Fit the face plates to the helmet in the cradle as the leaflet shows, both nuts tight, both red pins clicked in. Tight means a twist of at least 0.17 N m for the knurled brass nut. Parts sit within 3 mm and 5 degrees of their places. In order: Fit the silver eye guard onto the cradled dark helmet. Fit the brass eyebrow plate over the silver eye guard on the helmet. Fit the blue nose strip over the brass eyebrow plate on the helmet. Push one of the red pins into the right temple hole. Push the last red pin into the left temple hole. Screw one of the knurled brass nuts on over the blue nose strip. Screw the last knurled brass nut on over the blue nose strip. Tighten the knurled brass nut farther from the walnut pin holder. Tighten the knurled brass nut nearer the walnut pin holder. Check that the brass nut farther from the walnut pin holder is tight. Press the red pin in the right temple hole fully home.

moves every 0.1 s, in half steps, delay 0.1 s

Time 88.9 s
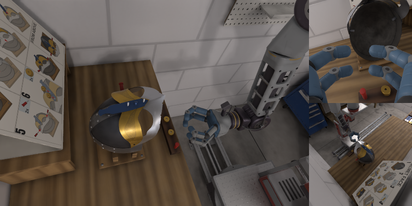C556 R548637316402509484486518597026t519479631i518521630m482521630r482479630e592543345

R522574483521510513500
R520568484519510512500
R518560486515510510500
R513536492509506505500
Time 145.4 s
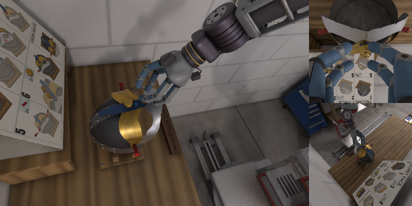C556 R510604329442579483528499404028t519479646i518523647m482520646r482479647e600484307

R446500461
R491500455i500490498
R543498475i500497499
R568500508
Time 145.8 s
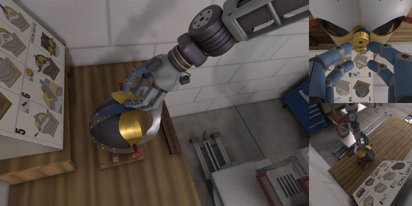C556 R504604321442579483528500404025t519479647i518520647m482520646r482479647e598483304

R552502538t500504499
R509500545t500507498
R455504525t500502500
R431500492
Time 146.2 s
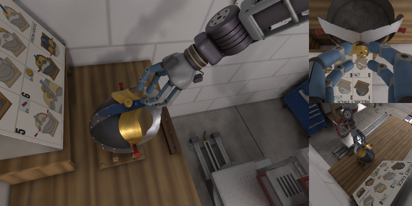C556 R510605328442579483528499404026t518480646i518521646m482520646r482479647e600484307

R446500463500502500500
R491500455i500491499
R544498473i500497500
R568500508
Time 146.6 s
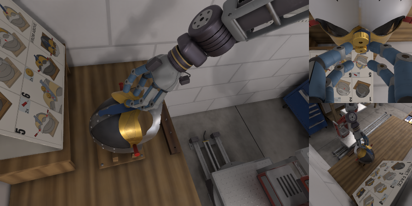C556 R503605321442579483527499404025t518479647i518520647m482520646r482479647e598483303

R552500538
R509500545t501507498
R457504525t500502499
R432500492
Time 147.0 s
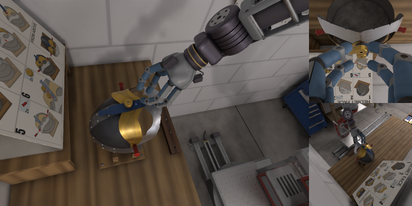C556 R510605328442579483527499404026t519480647i518522647m482520646r482479647e600484307

R446500463t500499500
R489500454i500491498
R544498473i500497499
R569500508
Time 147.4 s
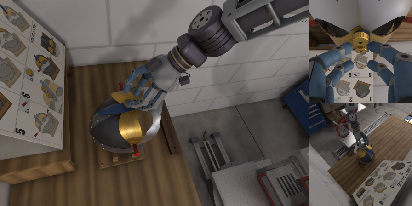C556 R503605321442579483527499404025t519479646i518520647m482520646r482479647e598483303

R552500538
R509500545t500508498i500501500
R454502527t500502499
R431500492t500501500
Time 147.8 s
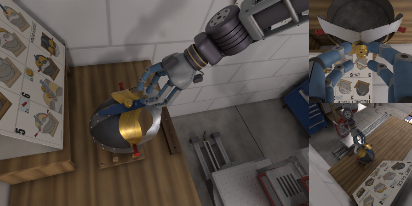C556 R510605328442579483527499404025t518480646i518521646m482520646r482479647e600484307

R446500463
R491500455i500490498
R545498475t500499500i500496499
R569500508i500499500
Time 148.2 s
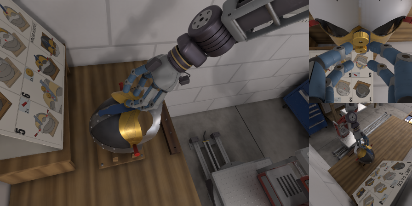C556 R503605321442579483527499404025t518480647i518520646m482520646r482479647e598483304

R552502536t500503499
R507500545t501507498
R454502527t500502500
R432500492
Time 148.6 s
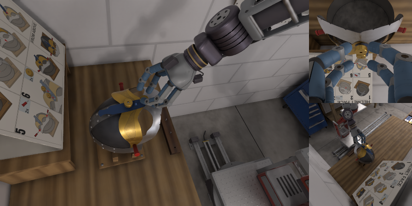C556 R510605328442579483527499404027t519480646i518522647m482520646r482479647e600484307

R446500463
R489500454i500490498
R544496473i500496499
R569500508i500499500
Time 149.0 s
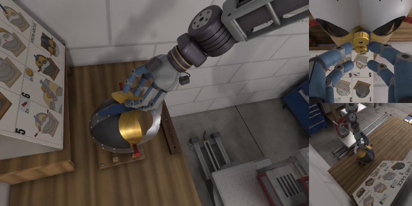C556 R503605321442579483527499404025t518479647i518520646m482520646r482479647e598483303

R552500538
R509500545t501508498
R455502525t500502499
R432500492
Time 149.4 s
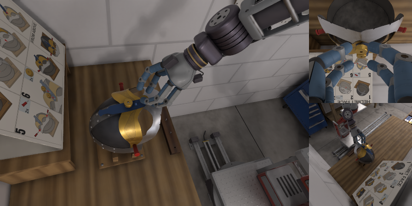C556 R510605328442579483527499404026t518480647i518522647m482520646r482479647e600484307

R446498463t500499500
R489500454i500490498
R543498475i500497499
R566500506
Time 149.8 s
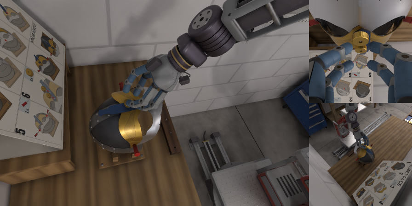C556 R503604321442579483527499404025t518479646i518520646m482520646r482479647e598483303

R538502521i500501500
R488500515t501508498
R471504511t500503499
Rt500502500
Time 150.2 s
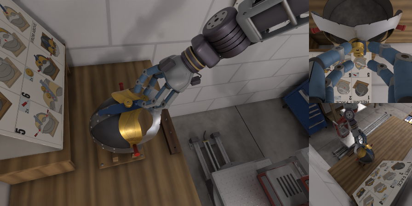C556 R507605324442579483527499404025t518480646i518520646m482520646r482479647e599483305

Rt500500501
Rt500499500
R500498500t500498500i500501500m500502500r500499500
R498486500t500498500
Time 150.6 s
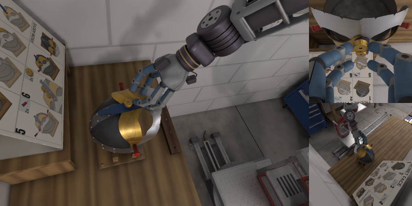C556 R507604325442579483527499404025t518479646i518521646m482520646r482479647e599483305

R494474499r500499500
R483474494500496500500
R467484490500492500500
R455494487500492500500
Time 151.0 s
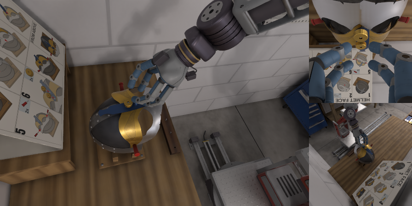C556 R503600324442579481530499404027t518478647i518522646m482522646r482478647e599483304

R455500487500492500500
R467512490500494500500
R478520495
R490522497
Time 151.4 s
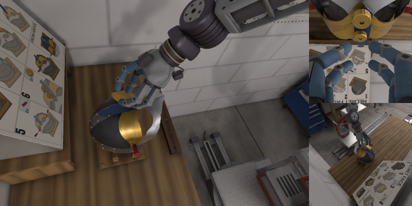C556 R496602322443580479533499406027t518478647i518522646m482522646r482478647e594487304

R496520500
R500518500
R500518500
R502512500
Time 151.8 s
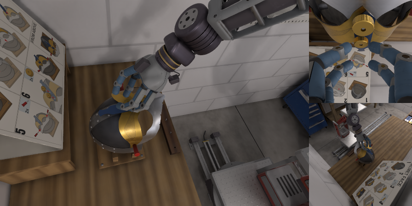C556 R495606321443579479533499406027t518478647i518522646m482522646r482478647e592489305

hold
hold
hold
R511500507500498500500
R520500517
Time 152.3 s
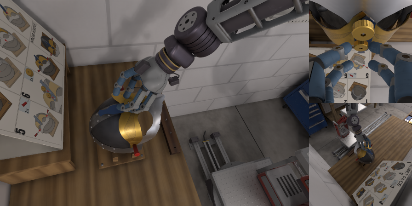C556 R496607322443579479534499406027t518478647i518522646m482522646r482478647e592489306

R519500522
R504500519
R468500502
R438500478
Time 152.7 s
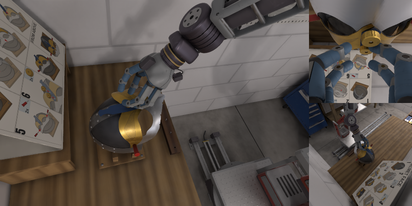C556 R497607325443580478534499406031t518478647i518526646m482522646r482478647e592490308

R451500458i500496500
R494500453i500492499
R547496479i500497500
R567500512i500499500
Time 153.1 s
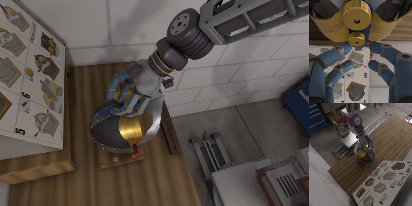C556 R494606318443579479534500406031t518475648i518522646m482522646r482478647e591489303

R549502542
R505502545t501506498
R453502523
R433500488
